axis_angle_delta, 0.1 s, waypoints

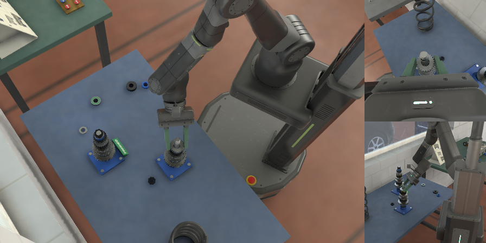R 232 421 186, -41 58 -70, 82 57 0, 46. Base. Camera 85 864 1397, 13 -39 -91, -89 -46 7

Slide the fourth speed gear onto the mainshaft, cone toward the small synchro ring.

position: 0.1 -0.1 -0.1; rotation: -0.84 -0.55 -0.01 0.4; gripper: 5.8
base: 0.0 0.0 0.0
